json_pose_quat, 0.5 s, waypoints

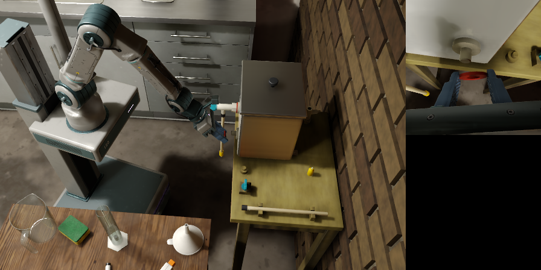R 594 73 936, 66 12 -74, 40 -89 22, 40. Base. Camera 833 -718 2021, -23 56 -80, 93 35 -2
{"arm": {"position": [0.594, 0.073, 0.936], "rotation": [0.028, 0.903, 0.233, 0.360], "gripper": 0.040}, "base": [0.000, 0.000, 0.000]}

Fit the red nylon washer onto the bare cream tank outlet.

{"arm": {"position": [0.593, 0.088, 0.937], "rotation": [-0.020, 0.928, 0.139, 0.346], "gripper": 0.034}}
